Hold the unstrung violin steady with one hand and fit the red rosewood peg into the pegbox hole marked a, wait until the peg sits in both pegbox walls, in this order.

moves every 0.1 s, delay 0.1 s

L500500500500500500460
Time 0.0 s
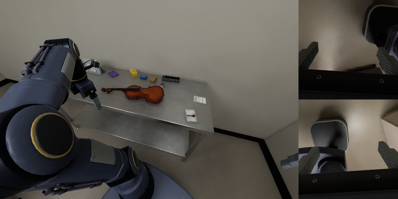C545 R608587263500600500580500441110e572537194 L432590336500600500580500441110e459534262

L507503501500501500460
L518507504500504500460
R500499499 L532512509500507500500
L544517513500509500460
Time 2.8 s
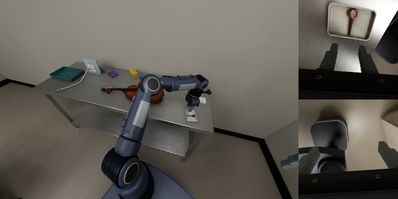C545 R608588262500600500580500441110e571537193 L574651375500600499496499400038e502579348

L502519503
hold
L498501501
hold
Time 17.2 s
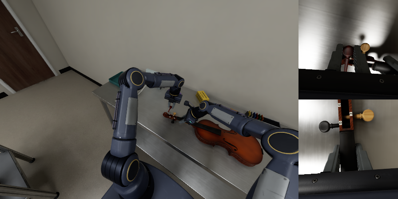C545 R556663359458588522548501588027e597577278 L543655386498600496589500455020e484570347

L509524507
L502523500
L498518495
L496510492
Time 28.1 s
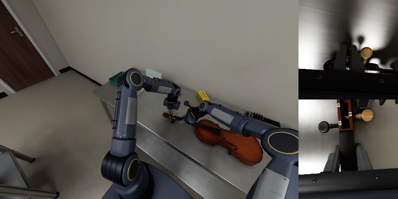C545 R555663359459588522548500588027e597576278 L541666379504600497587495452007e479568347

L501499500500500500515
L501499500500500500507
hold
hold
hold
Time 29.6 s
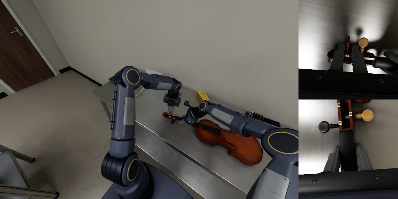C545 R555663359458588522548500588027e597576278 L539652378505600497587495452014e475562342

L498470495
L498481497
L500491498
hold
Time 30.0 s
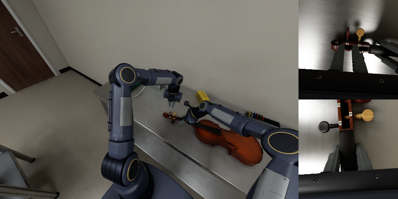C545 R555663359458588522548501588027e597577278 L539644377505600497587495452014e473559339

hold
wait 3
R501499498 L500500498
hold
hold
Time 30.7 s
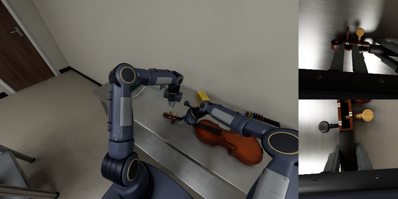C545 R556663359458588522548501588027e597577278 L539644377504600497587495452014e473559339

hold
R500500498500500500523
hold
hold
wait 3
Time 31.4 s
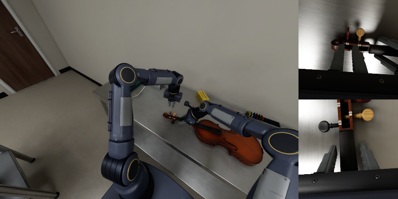C545 R556664359458588522548501588050e597577278 L539644377504600497587495452014e473559339

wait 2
R502494498
R506487496
R509478494
R511472492
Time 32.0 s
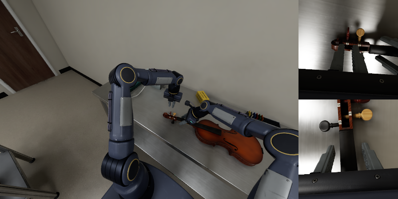C545 R557660358458588522548501588050e598574275 L539644377504600497587495452014e473559339

R513466492
R513463492
R511467494
R508474495
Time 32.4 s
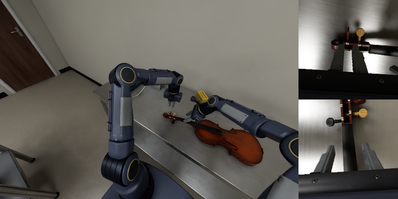C545 R562647355458588522548501588050e599567269 L539644377504600497587495452014e473559339

R505483496
hold
hold
hold
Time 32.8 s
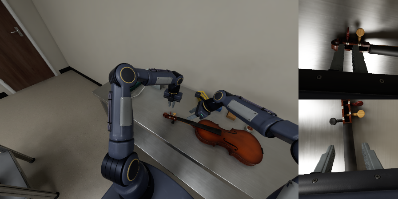C545 R564641354458588522548501588050e600566267 L539644377504600497587495452014e473559340

R500499499
hold
hold
hold
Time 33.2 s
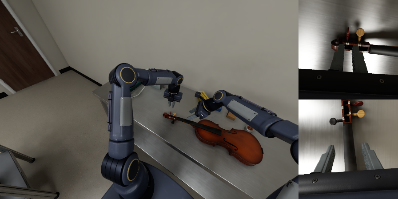C545 R564641354458588522548501588050e599566267 L539644377504600497587495452014e473559339

hold
hold
hold
hold
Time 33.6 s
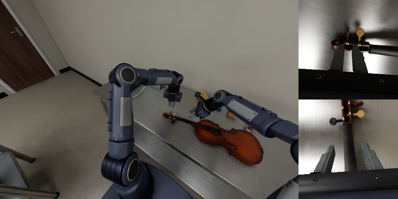C545 R564641355458588522548501588050e599566267 L539644377504600497587495452014e473559339

hold
hold
hold
hold
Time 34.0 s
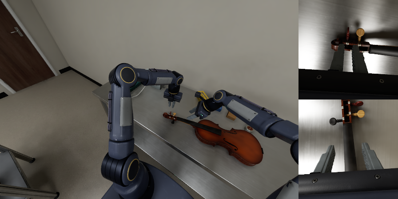C545 R564641355458588522548501588050e599566267 L539644377504600497587495452014e473559339

hold
hold
hold
hold
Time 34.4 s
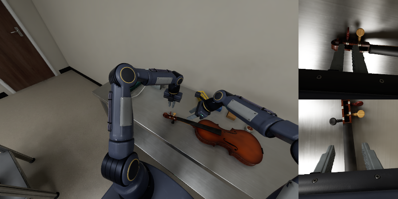C545 R564641355458588522548501588050e599566267 L539644377504600497587495452014e473559339

done
